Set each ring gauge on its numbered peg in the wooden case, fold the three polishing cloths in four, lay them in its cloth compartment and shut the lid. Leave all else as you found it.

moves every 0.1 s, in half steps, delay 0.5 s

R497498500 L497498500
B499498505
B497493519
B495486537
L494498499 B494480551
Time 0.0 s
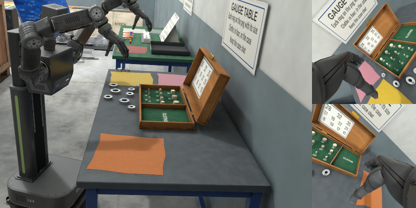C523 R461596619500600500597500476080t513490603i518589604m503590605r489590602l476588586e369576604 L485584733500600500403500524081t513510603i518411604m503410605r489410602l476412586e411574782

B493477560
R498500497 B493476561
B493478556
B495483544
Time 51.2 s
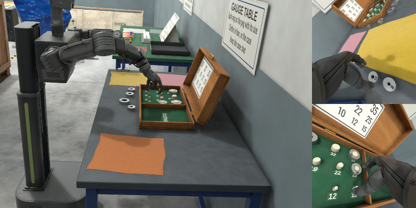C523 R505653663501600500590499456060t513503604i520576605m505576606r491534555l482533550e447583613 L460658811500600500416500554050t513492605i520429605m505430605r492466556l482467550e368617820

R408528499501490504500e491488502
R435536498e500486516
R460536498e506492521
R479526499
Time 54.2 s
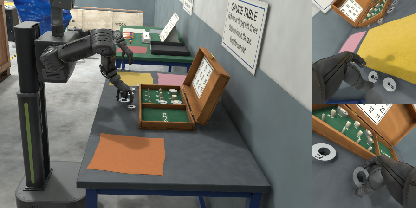C523 R468671664500600500595500470064t513501605i520578605m505577606r491534555l482533550e445580611 L460658810500600500416500554050t513492605i520429605m505430605r492466556l482467550e368617820

Ri500495500
Rt500505500i500495500m500495500
Rt500505500i500495500m500495500
Ri500495500m500495500
Rt499500500i500499500m500499500
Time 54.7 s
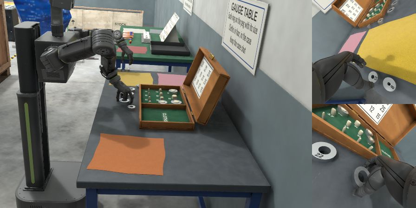C523 R468671664500600500595500470061t513502605i520576605m505577606r491534555l482533550e445581612 L460658810500600500416500554050t513492605i520429605m505430605r492466556l482467550e368617820

Rt500509500i500496500m500496499r500500499l500500499
Rt501519498i499492499m500492498r500500498l500500498
Rt502526496i499488499m500488497
Rr500500498l501500498
Rt501526495i499487498m500487497r500500498l501501498
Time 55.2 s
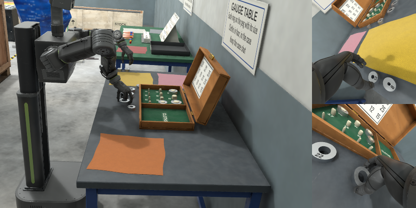C523 R469671664500600500595500470050t513507605i520571605m505570605r491534555l482533550e445581612 L460658810500600500416500554050t513492605i520429605m505430605r492466556l482467550e368617820

Rr500500498
Rr500500498l500500498
hold
Ri498487499r500500498l500500498
R499496498
R499488498t502525495r500501498l500501498
R499472498
R496446498e474462490
R499424498e462450484
R512414503r500501499l500501499e460448485
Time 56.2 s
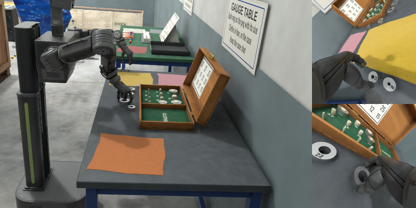C523 R468671664500600500595500470048t513509605i520570605m505570605r492533550l482533546e445581612 L460658810500600500416500554050t513492605i520429605m505430605r492466556l482467550e368617820

R531418506
R556442517500504500500
R579468522500510500500
R591488525502512499500
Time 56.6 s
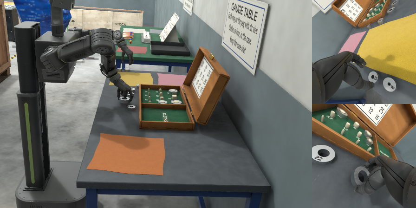C523 R469667664500600500595500470048t513509605i520570605m505570605r492534548l482534544e443578611 L460658810500600500416500554050t513492605i520429605m505430605r492466556l482467550e368617820

R597496526502512499500
R597498526500512497500
R595496527500512497500e532522556
R594496525500512497500e530524558
